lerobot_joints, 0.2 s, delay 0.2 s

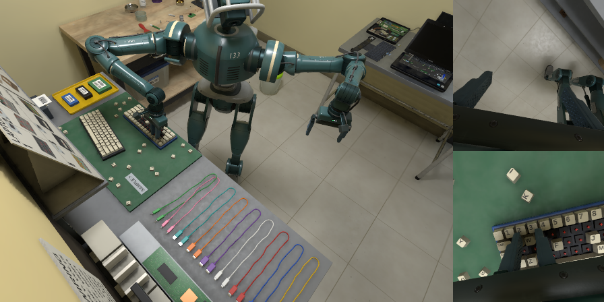R joints 98 58 -120 134 -113 74 -71, 346 -233 856, 16 -9 -98, -49 -87 0, 21. L joints 32 102 -16 109 105 -102 16, 322 472 1069, 0 0 -100, 0 -100 0, 110. Torso joints 374. Base. Camera 1074 210 1825, -60 -8 -80, -24 97 8
{"right_j1.pos": 98.3, "right_j2.pos": 58.3, "right_j3.pos": -119.8, "right_j4.pos": 133.5, "right_j5.pos": -113.4, "right_j6.pos": 73.7, "right_j7.pos": -71.0, "right_grip.pos": 19, "left_j1.pos": 32.0, "left_j2.pos": 101.7, "left_j3.pos": -15.8, "left_j4.pos": 109.2, "left_j5.pos": 105.2, "left_j6.pos": -102.3, "left_j7.pos": 16.0, "left_grip.pos": 100, "t1.pos": 373.8, "forward.pos": 0.0, "left.pos": 0.0, "turn_left.pos": 0.0}

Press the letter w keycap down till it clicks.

{"right_j1.pos": 98.9, "right_j2.pos": 58.3, "right_j3.pos": -119.4, "right_j4.pos": 133.4, "right_j5.pos": -112.1, "right_j6.pos": 74.3, "right_j7.pos": -71.6, "right_grip.pos": 0, "left_j1.pos": 32.1, "left_j2.pos": 101.7, "left_j3.pos": -15.8, "left_j4.pos": 109.2, "left_j5.pos": 105.2, "left_j6.pos": -102.3, "left_j7.pos": 16.0, "left_grip.pos": 100, "t1.pos": 373.8, "forward.pos": 0.0, "left.pos": 0.0, "turn_left.pos": 0.0}
